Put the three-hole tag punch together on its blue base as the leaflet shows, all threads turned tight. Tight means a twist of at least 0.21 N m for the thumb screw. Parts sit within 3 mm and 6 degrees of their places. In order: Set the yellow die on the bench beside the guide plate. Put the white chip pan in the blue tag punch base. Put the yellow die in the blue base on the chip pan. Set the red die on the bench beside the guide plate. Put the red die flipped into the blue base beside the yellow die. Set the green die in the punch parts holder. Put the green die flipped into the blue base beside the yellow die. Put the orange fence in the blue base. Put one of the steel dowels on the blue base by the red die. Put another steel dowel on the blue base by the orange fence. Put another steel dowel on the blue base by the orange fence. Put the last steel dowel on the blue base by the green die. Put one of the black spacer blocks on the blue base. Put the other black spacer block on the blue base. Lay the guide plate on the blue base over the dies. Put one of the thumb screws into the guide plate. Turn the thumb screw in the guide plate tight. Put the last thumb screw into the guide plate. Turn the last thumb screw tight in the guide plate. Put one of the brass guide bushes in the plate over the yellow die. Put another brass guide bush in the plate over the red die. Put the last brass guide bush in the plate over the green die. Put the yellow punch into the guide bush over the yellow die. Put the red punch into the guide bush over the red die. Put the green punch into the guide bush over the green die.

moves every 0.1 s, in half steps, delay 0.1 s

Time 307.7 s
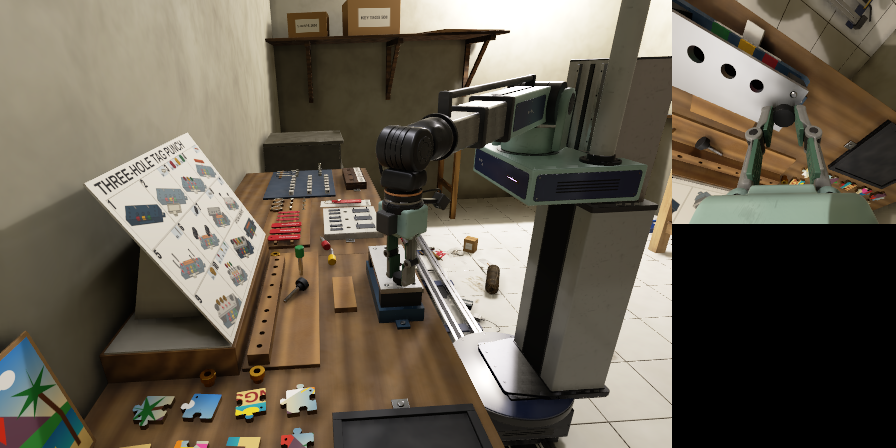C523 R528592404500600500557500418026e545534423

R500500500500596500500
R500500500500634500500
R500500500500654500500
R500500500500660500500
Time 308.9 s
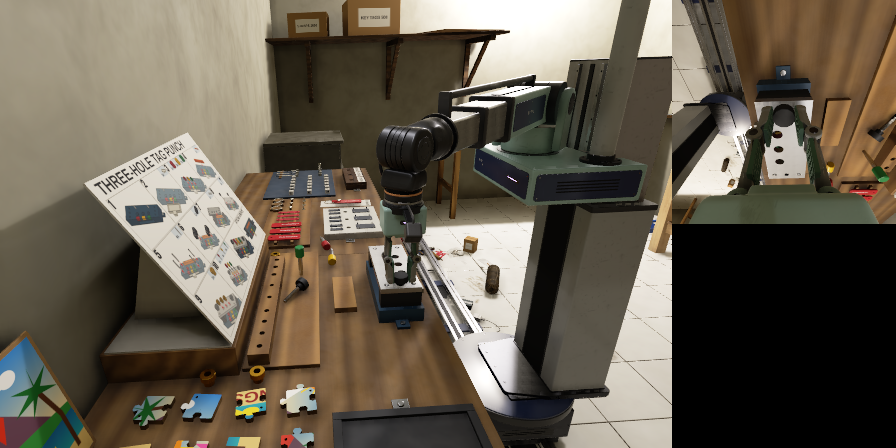C523 R528592404500600500400500506026e545535423

R500500500500662500500
R500500500500662500500
R500500500500664500500
R500500500500664500500
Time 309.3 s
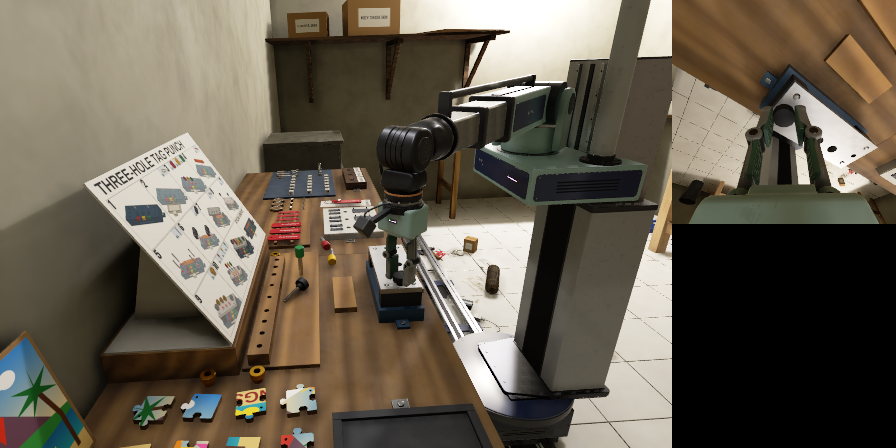C523 R528592404500600500441500581026e545535423

R500500500500664500500
R500500500500664500500
R500500500500664500500
R500500500500664500500
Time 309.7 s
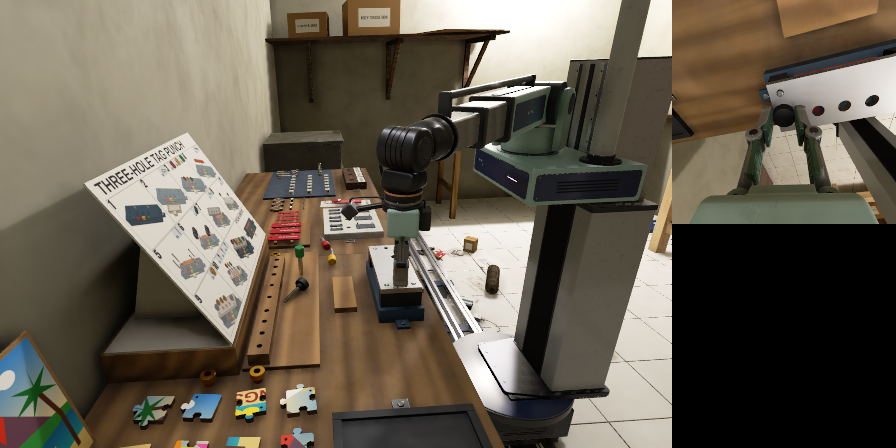C523 R528592404500600500525500597026e545535423

R500502500500656500500
R500502500500616500500
R500502500500570500500
hold
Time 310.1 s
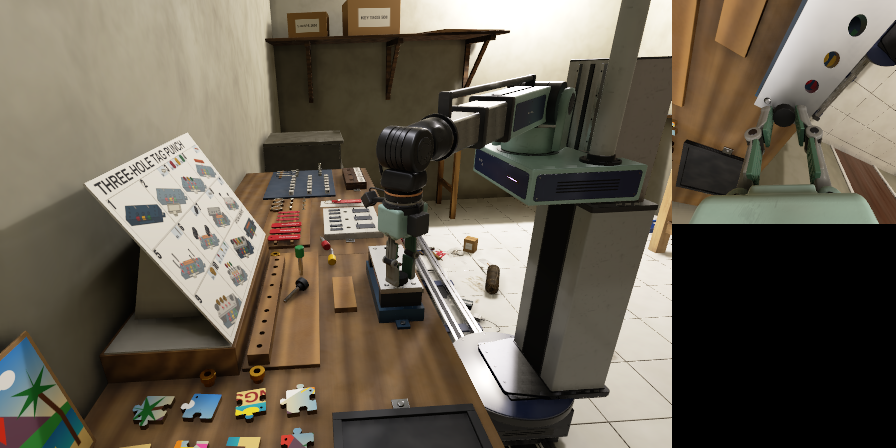C523 R528592404500600500584500554027e545535422

hold
hold
hold
R500502500500528500500
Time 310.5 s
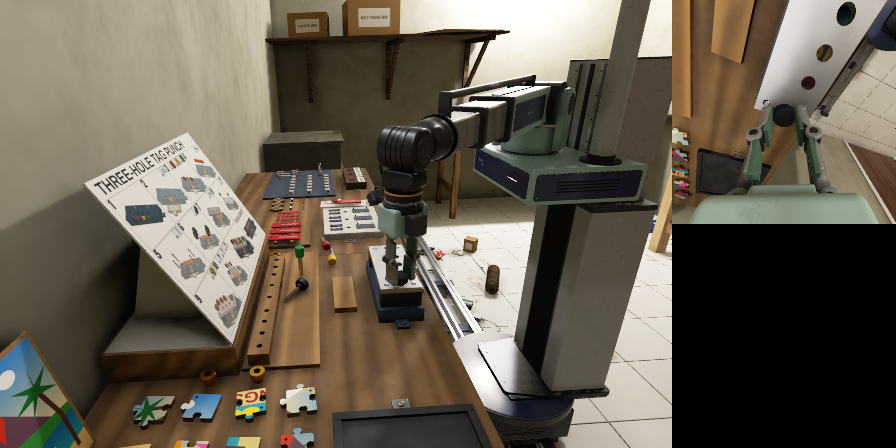C523 R528592404500600500588500547026e545535422

R500502500500556500500
R500502500500580500500
R500502500500586500500
R500502500500566500500
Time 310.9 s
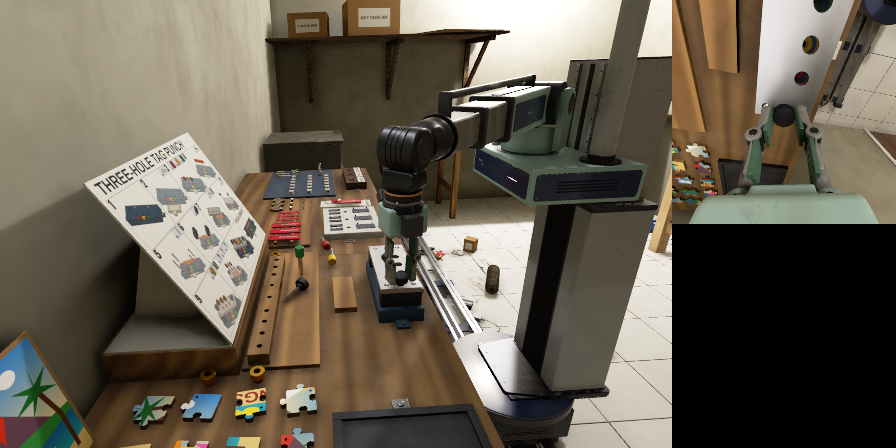C523 R528592404500600500598500521027e545535422

R500502500500540500500
hold
hold
hold
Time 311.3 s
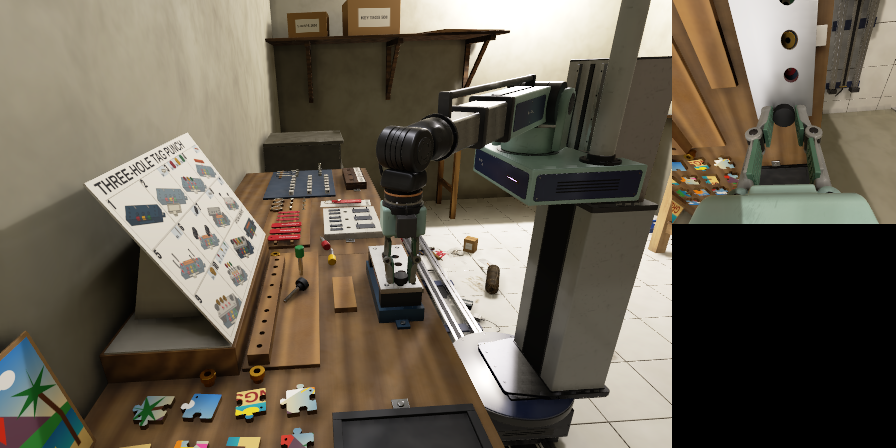C523 R528592404500600500600500500026e545535422

hold
R500502500500502500511
hold
hold
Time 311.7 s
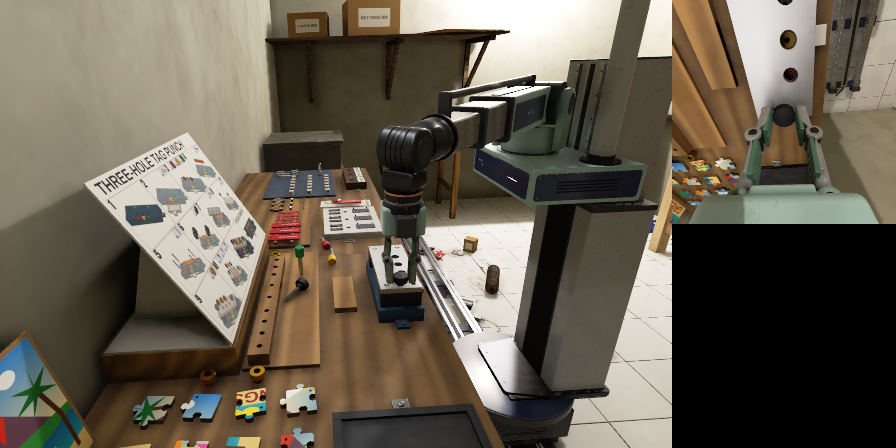C523 R528592404500600500600500499034e545535422

hold
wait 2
R499480502498502499500
R491462504496504500497
R464448518488512501500
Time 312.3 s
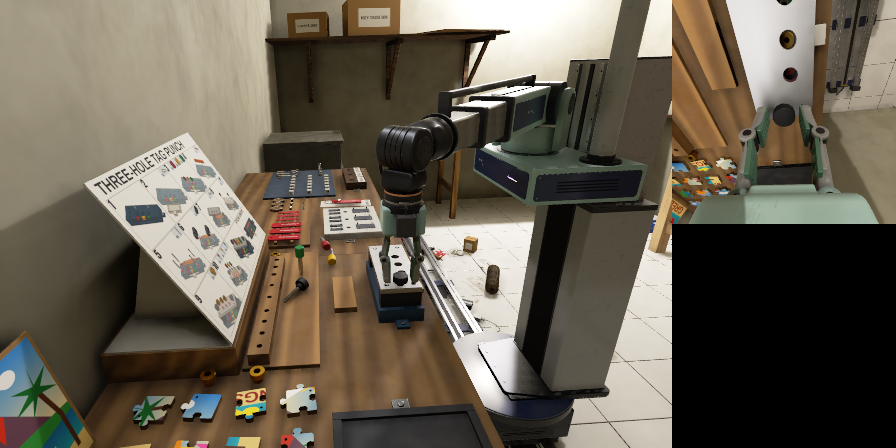C523 R528591404500600500600500498037e545534423

R431446534480520503500
R398456551471530503500
R377470561466536505500
R368486565462540508500
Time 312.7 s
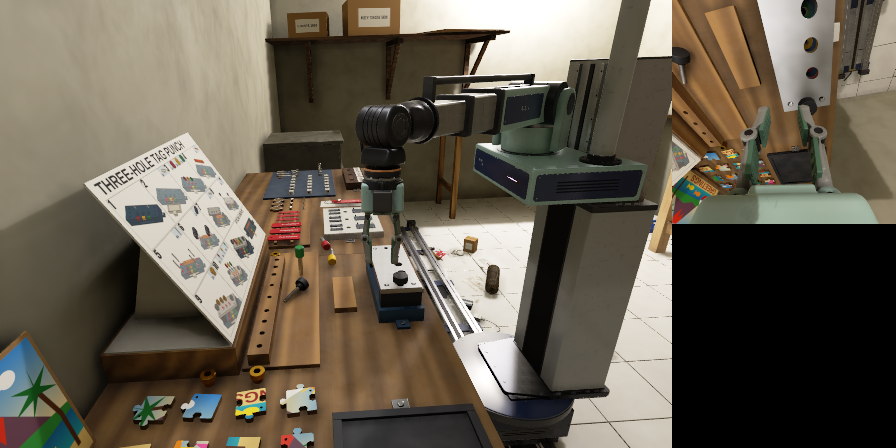C523 R517583409498599489599500487034e538528430

R365502566463540510500
R365522566462542512500
R369540563463542515500
R383566557467540517500
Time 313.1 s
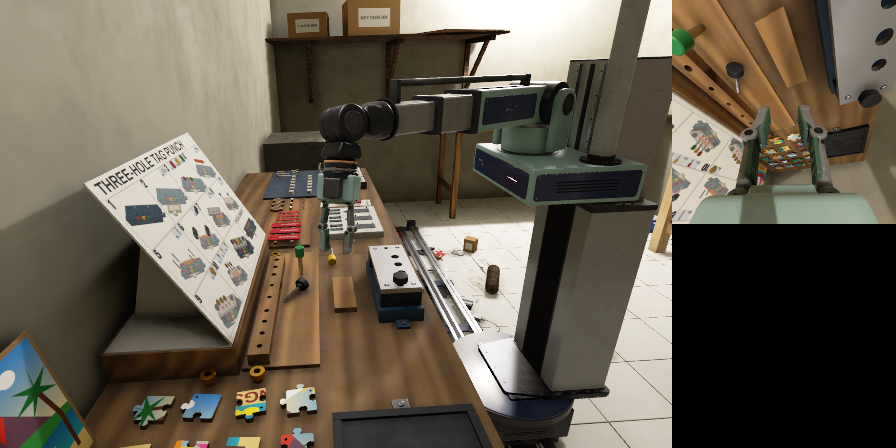C523 R496584419489595470594500465034e524529448

R401584548471534517500
R433588533478526513500
R460578520486518511500
R484552510
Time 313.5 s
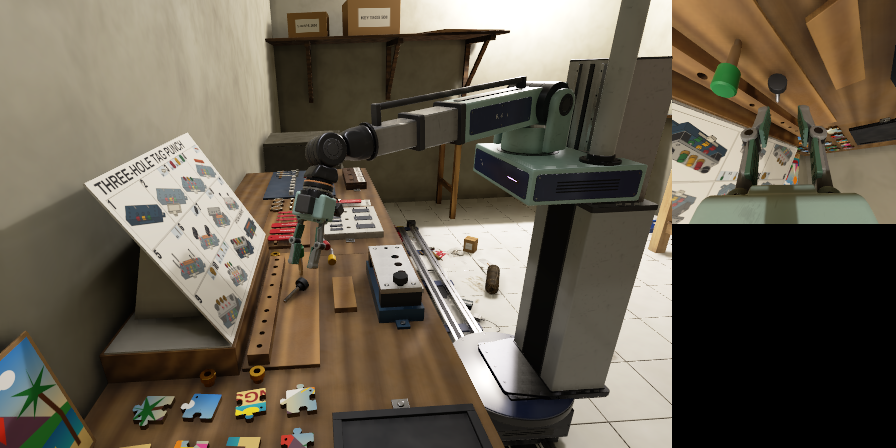C523 R481596426476588459586499449034e517542460

hold
hold
R500504500
R500502500500500500500
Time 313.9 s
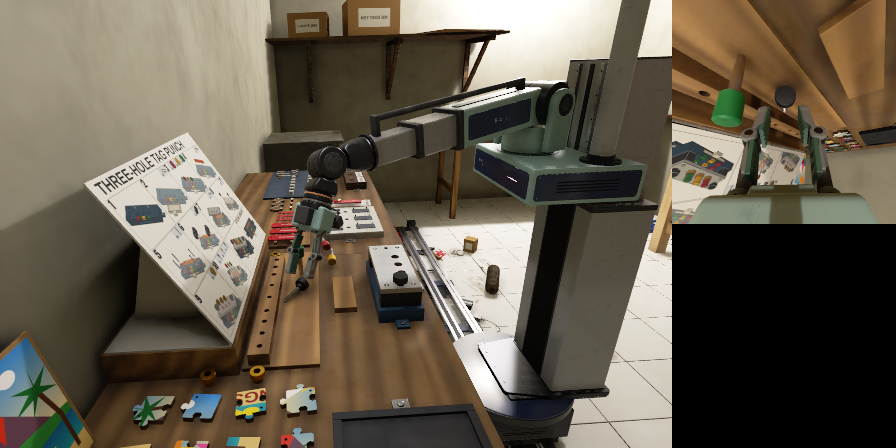C523 R480601427473587458585500447034e517548462

hold
hold
R503502499500504500500
R504504497500506500500
R504510497500506500500
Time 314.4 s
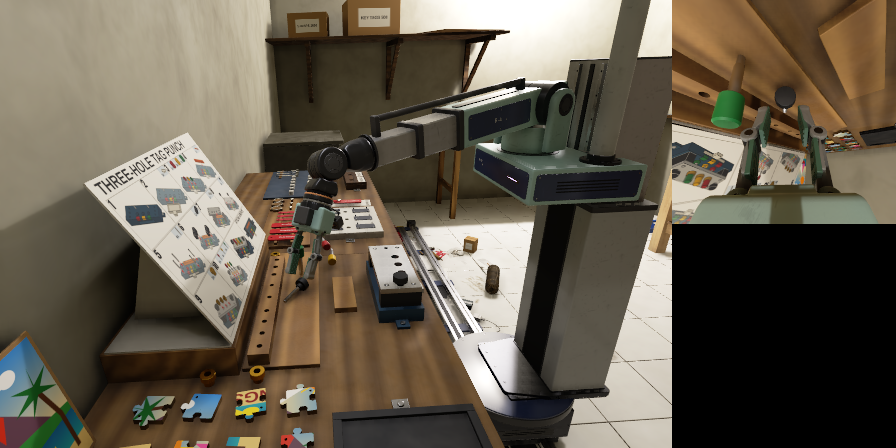C523 R480601427473587458584500446034e517549462

R503516499
R500522500
R500524500
R500522500
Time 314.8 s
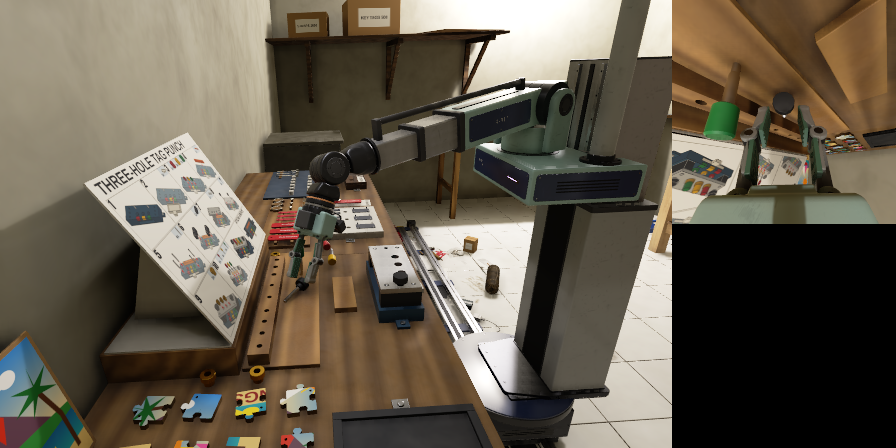C523 R480604427472587459583500444034e518550462

R500518500
R500512500
hold
hold
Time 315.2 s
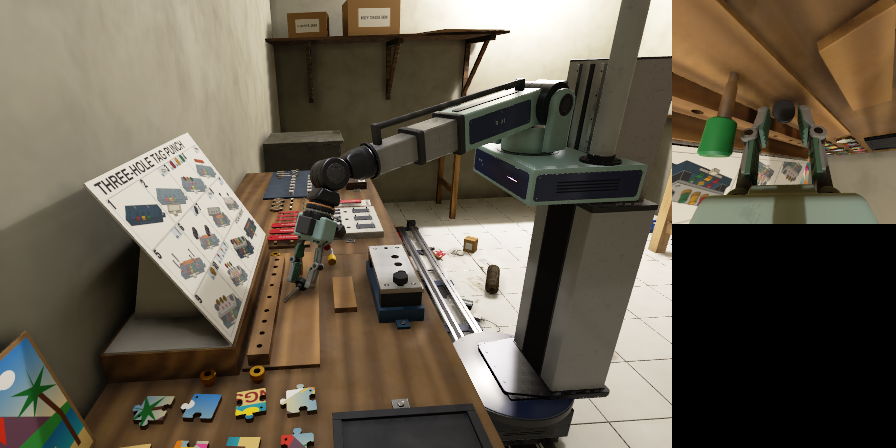C523 R480606427472587459583500444034e518553462

R500500500500500500482
hold
hold
hold
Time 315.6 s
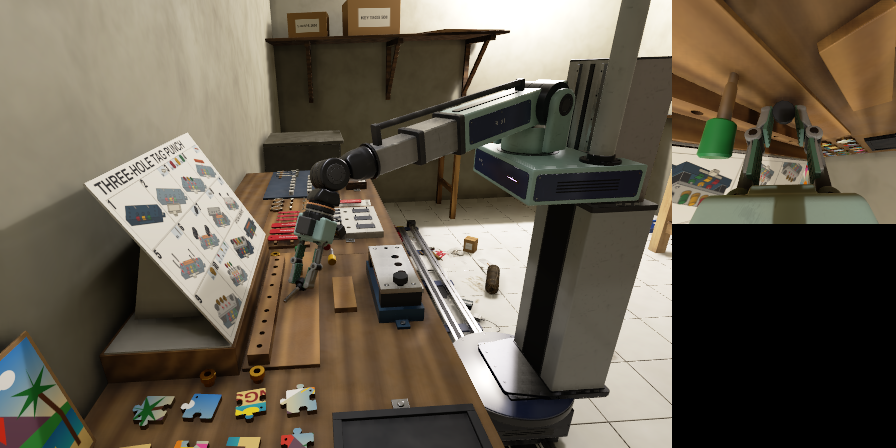C523 R480607427472587459583500444027e518553462

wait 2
R502480501504494497500
R506460501507486495500
R518434505520470488500
R531420509533452483500
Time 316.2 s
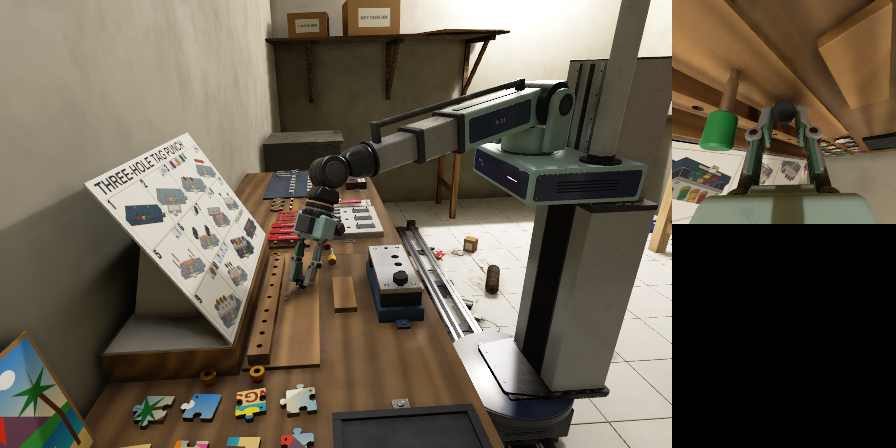C523 R481604427474587459584500446026e517551462

R546418515545436483500
R560424519554426483500
R569434524558422487500
R575442525561420491500
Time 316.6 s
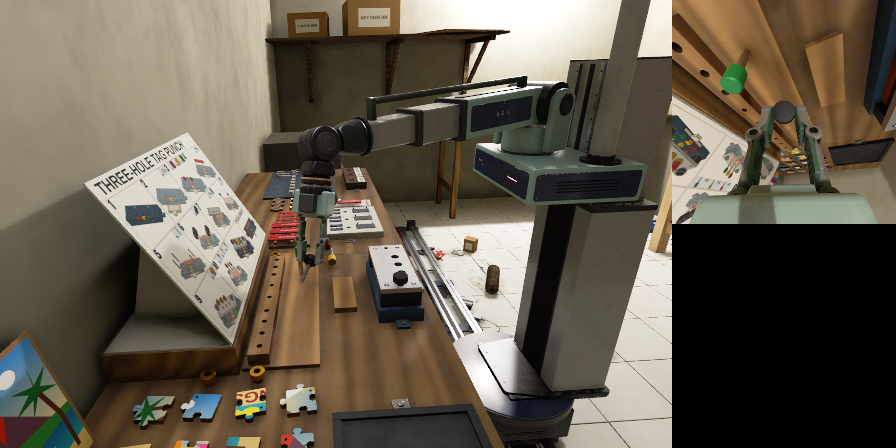C523 R487592429491596473596501473026e513537456

R577452526562418498500
R578458527563418505500
R578464527562416514500
R578468527562416520500
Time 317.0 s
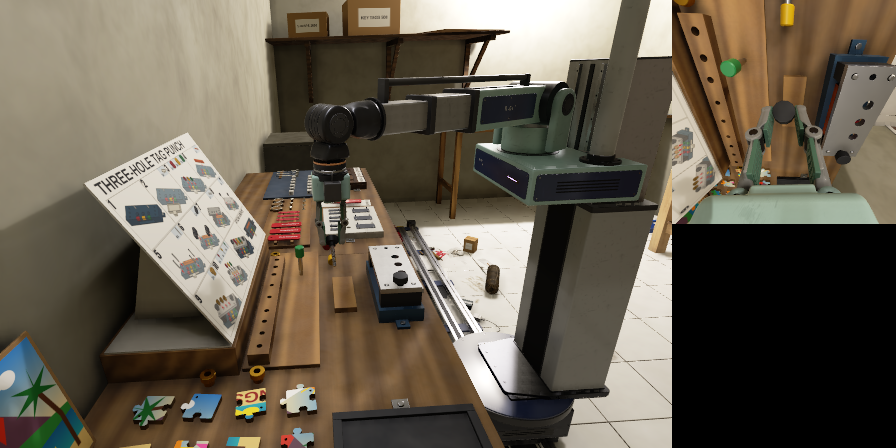C523 R498584432498600504599501517026e520528445

R578474527558418527500
R578478527553418532500
R581482526548418538500
R582484524543420542500
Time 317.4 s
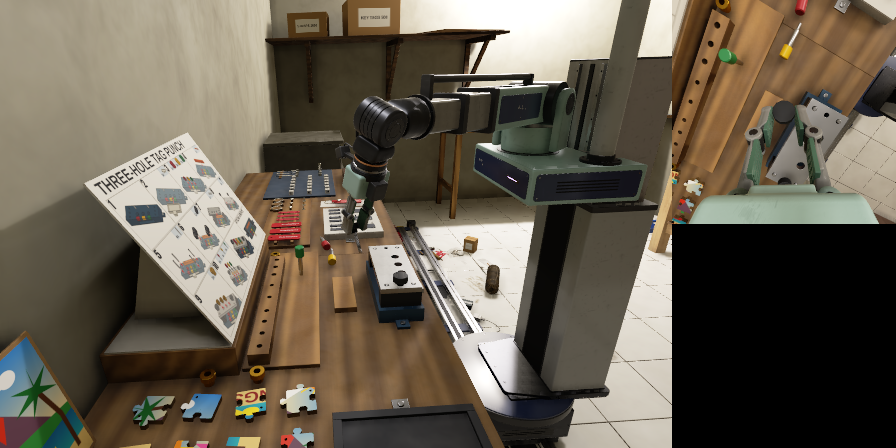C523 R510580437477593530581501559026e542528437

R583490522537422546500
R581498521532426548500
R563510517523438539500
R544518511514456530500
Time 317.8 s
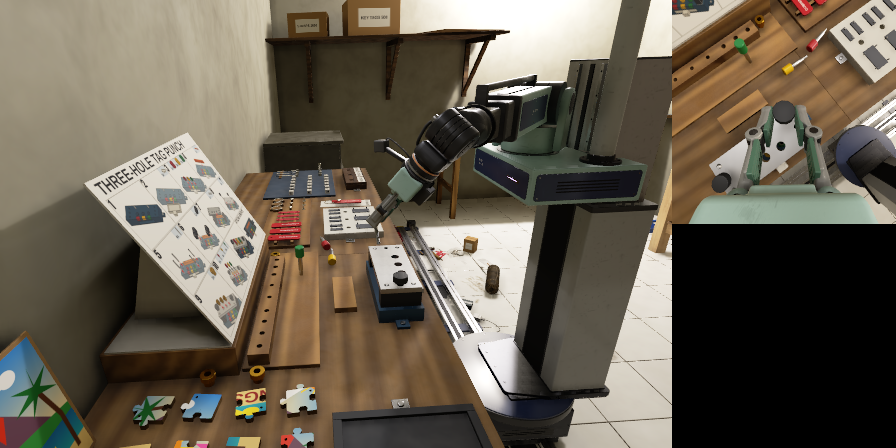C523 R523578441443576531549500587026e571534442

R522518505507474517500
hold
hold
hold
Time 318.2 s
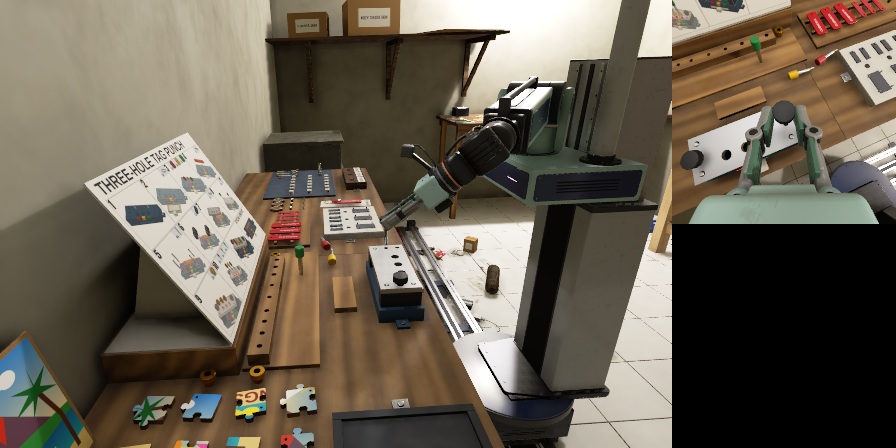C523 R529581442428566523530500595026e584541449

hold
R499504502
R501508503498500499500
R501510503
R501510503
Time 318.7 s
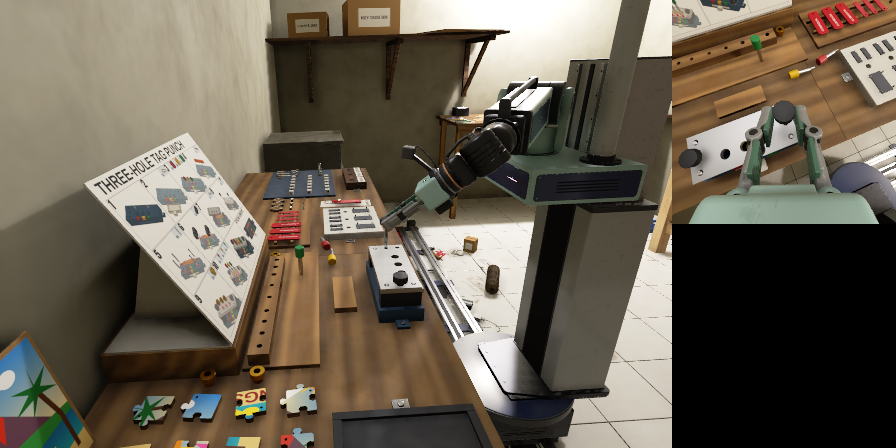C523 R529581442428566523530500595026e584541450

R500510500
R500508500
R500506500
hold
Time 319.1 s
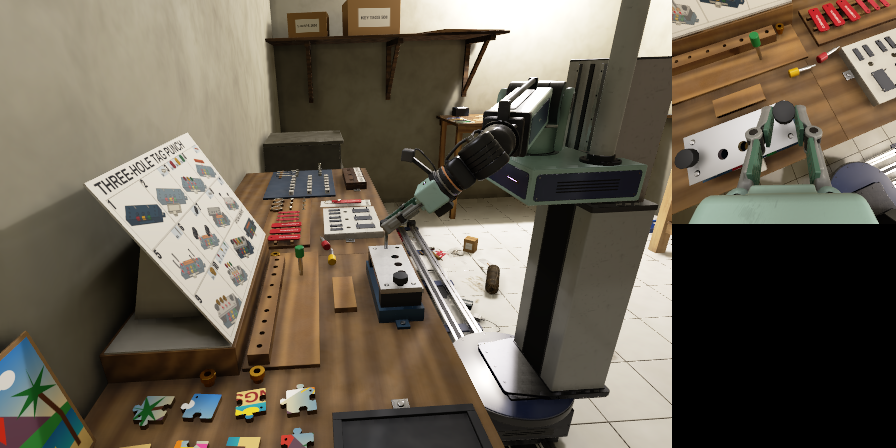C523 R529583442428566522530500595026e584542450

hold
hold
R500506500
R500512500
R500520500
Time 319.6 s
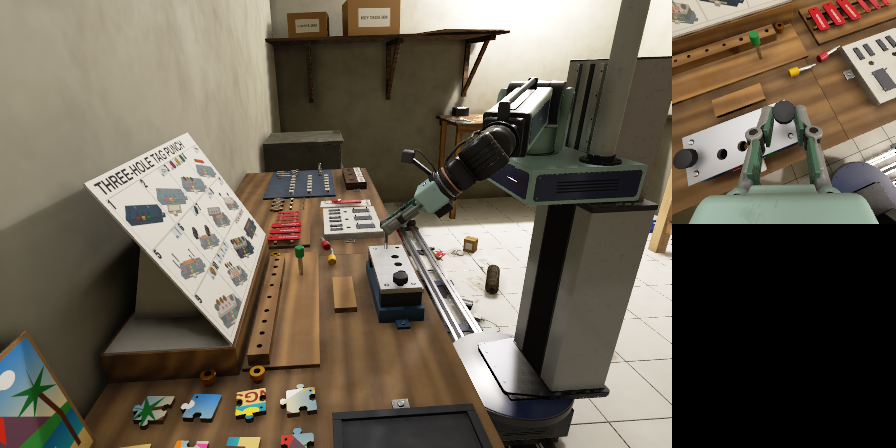C523 R529583442428566522530500595026e584543450

R500526500
R500528500
R500528500
R500530500
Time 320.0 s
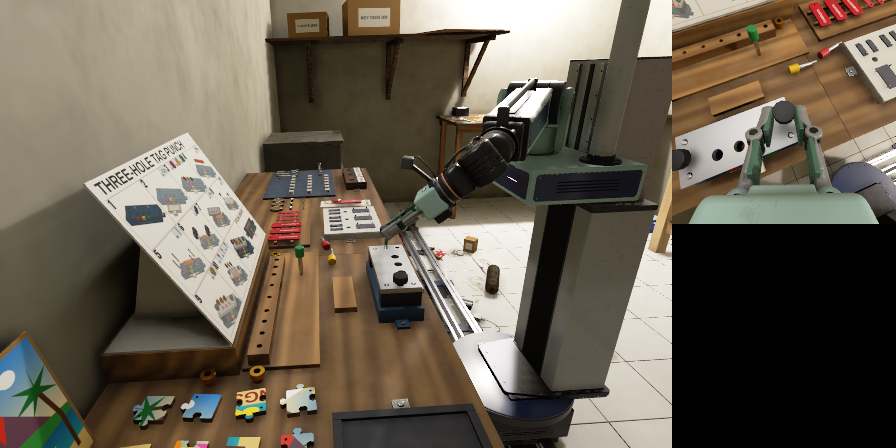C523 R529587442428566522530500595026e584546450

R500530500
R500524500
R500518500500500500510
R500512500500500500509
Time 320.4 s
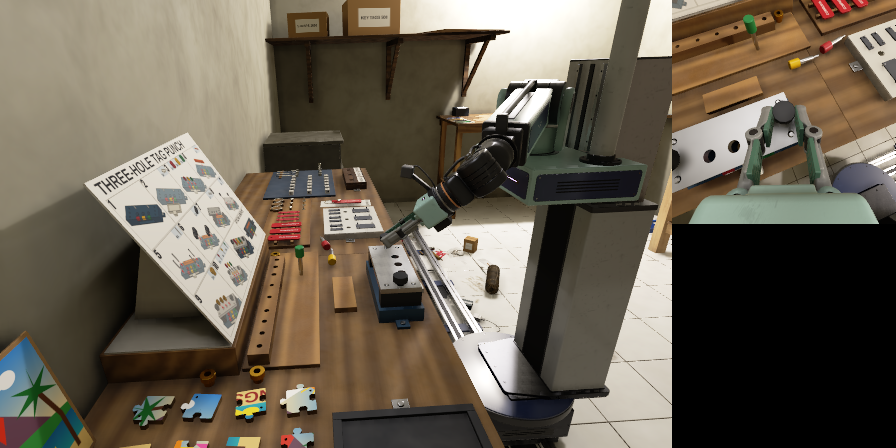C523 R529591442428566522530500595026e584549450

hold
hold
R500500500
hold
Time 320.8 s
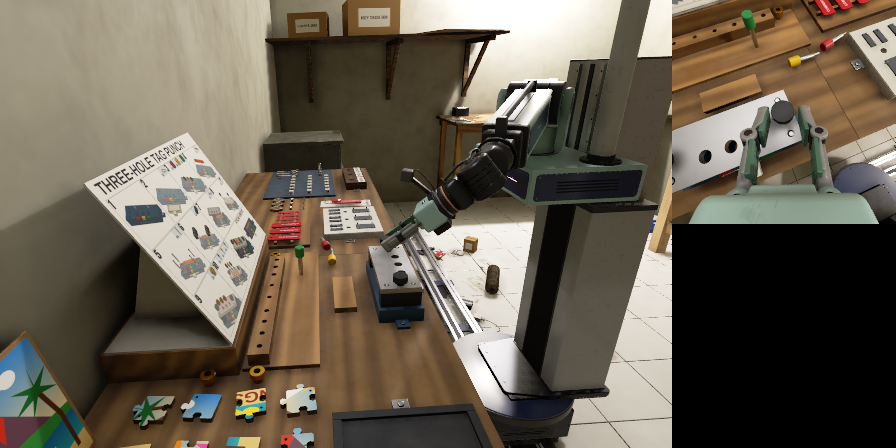C523 R529593443428566522530500595036e584550450

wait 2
R500484500
R500466500501500498500
R500446500505496494500
R500438500513490488505
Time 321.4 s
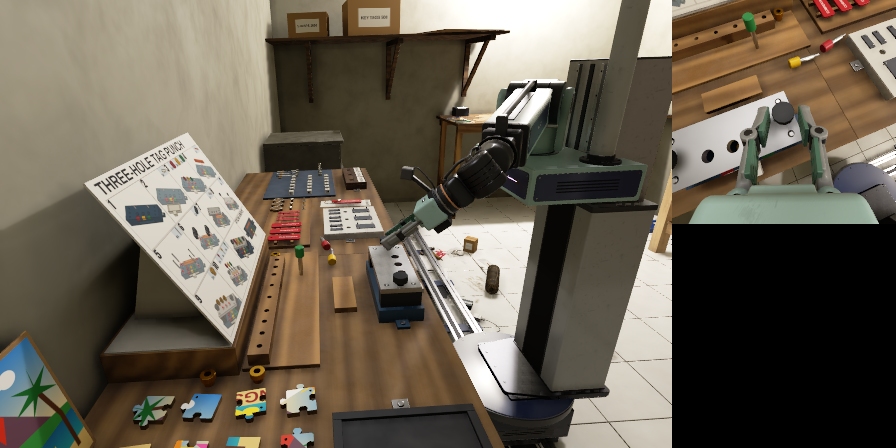C523 R529591442428566522530500595036e584549450

R499440502527478473500
R499450502540466457500
R497462501546454445500
R497470501544446440500
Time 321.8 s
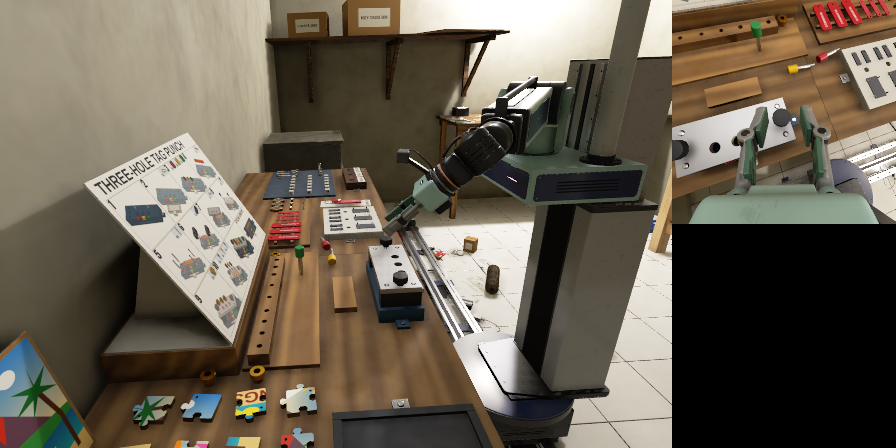C523 R529582443434571524520486597041e581539449

R497478501539442441500
R496482503534440443500
R495490502528436445500
R495498502523434447500
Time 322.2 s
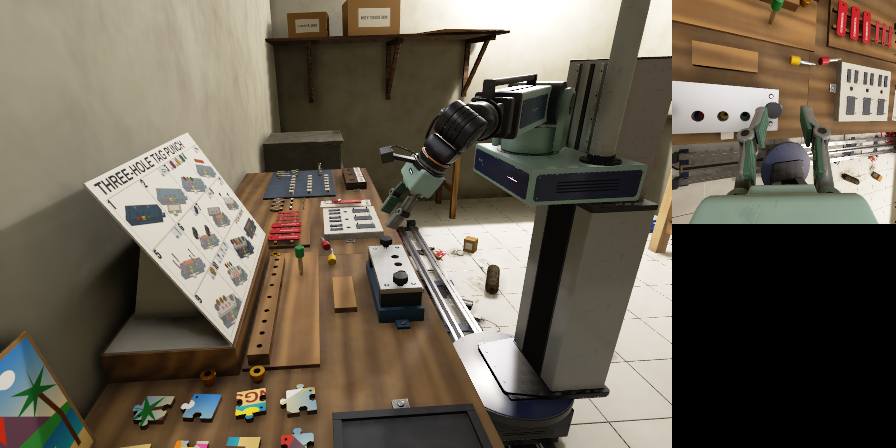C523 R529578443452584525484464592041e572530448

R493504501517428448500
R495510502513426448500
R493516501508420450500
R496520500501416449500
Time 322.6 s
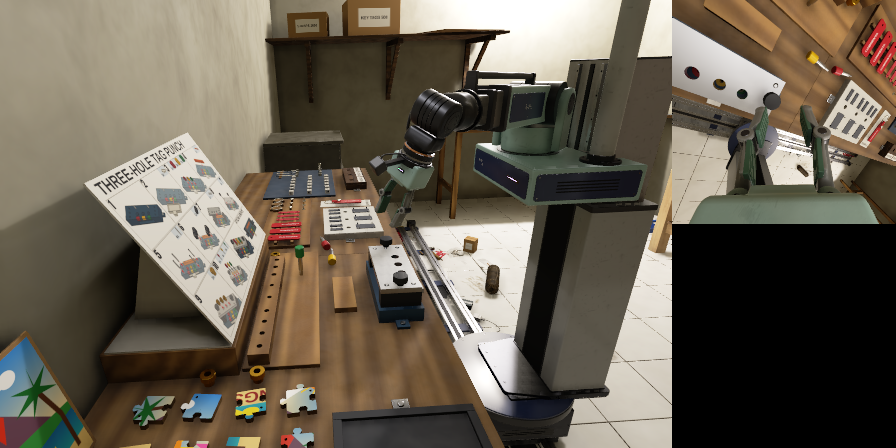C523 R528578443469593520442465573041e563526450

R496524500495410453500
R496528500489406456500
R496534500485412463500
R496540500486424470500
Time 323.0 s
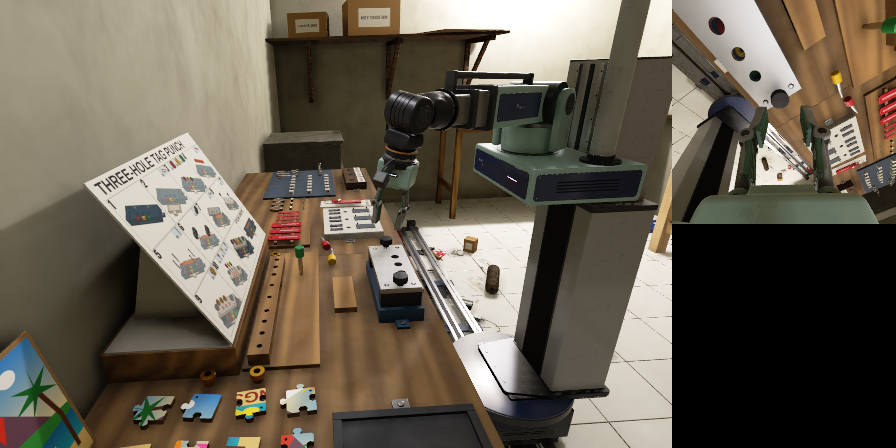C523 R527581443488599509408485537041e553526454

R498548499489448481500
R500548500494470490476
R500536500
hold
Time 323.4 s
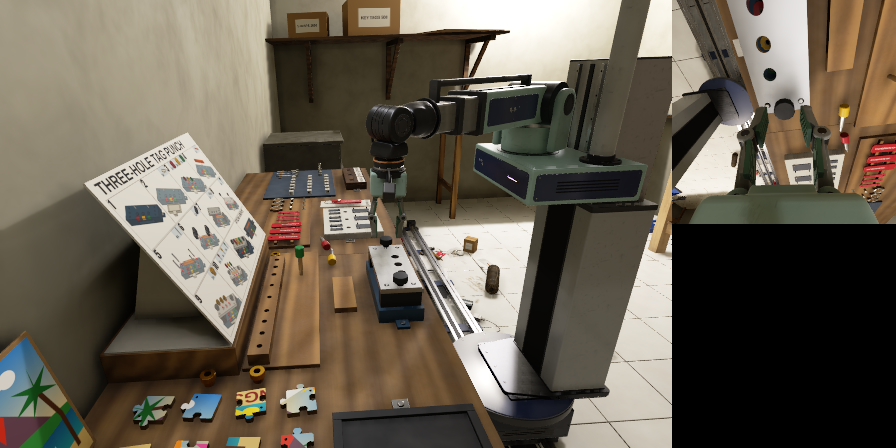C523 R526588443500600501400500505040e547531458

hold
hold
hold
R500508500500548500500
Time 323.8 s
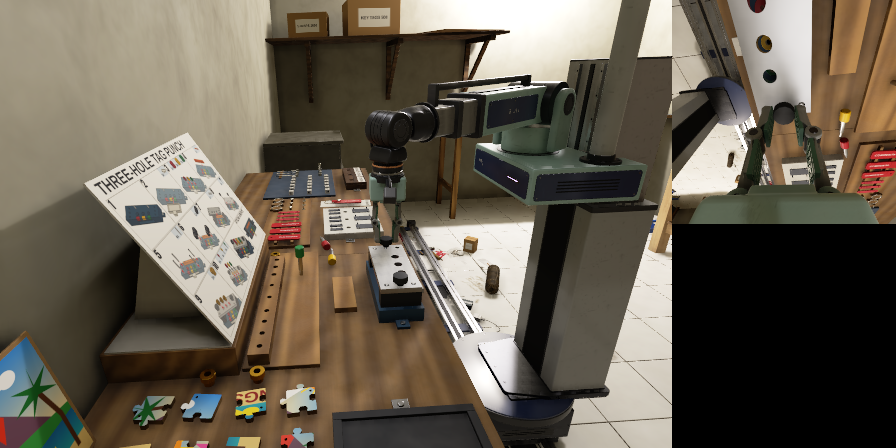C523 R526590443500600500400500503026e546533458

R500510500500596500500
R500510500500636500500
R500510500500650500500
R500510500500656500500
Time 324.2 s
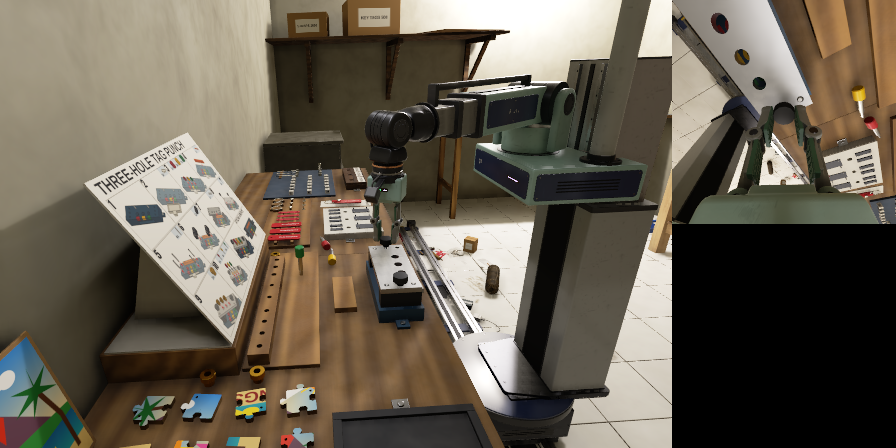C523 R526590443500600500412500548026e546533458

R500510500500658500500
R500510500500660500500
R500510500500660500500
R500510500500660500500
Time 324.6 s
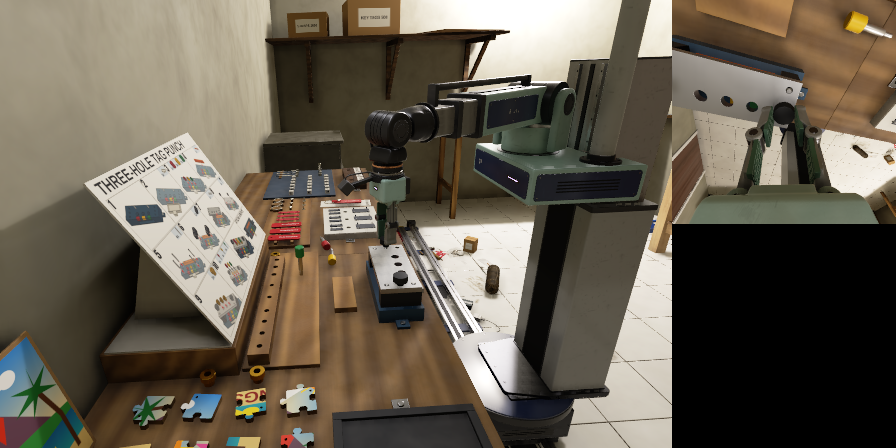C523 R526590443500600500477500597026e546533458

R500510500500660500500
R500510500500660500500
R500510500500660500500
R500510500500660500500
